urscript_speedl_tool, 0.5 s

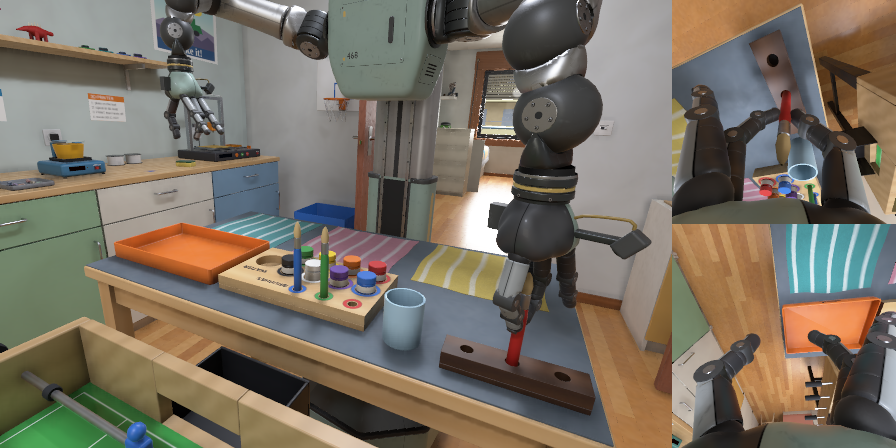R -389 47 952, 0 100 -1, 88 -1 -47, 56, tips 0 -38 145, 23 99 132, 0 36 147, -23 99 132. L 231 224 380, 4 100 3, -78 5 -62, 8, tips 0 15 144, 23 -85 143, 0 -11 146, -23 -86 141. Base. Camera 318, 1 29 96, 100 -2 0

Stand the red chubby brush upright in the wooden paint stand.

speedl(in_tool([0.000, 0.000, 0.000, 0.00, 0.00, 0.00]), a=5) # right
rq_move(141) # right
set_thumb([0.000, 0.000, 0.000]) # right
set_index([0.000, 0.000, 0.000]) # right
set_middle([0.000, 0.000, 0.000]) # right
set_ring([0.000, 0.000, 0.000]) # right
speedl(in_tool([-0.002, -0.003, -0.050, 0.00, 0.00, 0.00]), a=5) # left
rq_move(255) # left
set_thumb([0.000, 0.000, 0.000]) # left
set_index([0.000, 0.000, 0.000]) # left
set_middle([0.000, 0.000, 0.000]) # left
set_ring([0.000, 0.008, 0.005]) # left
set_base([0.000, 0.000, 0.000])
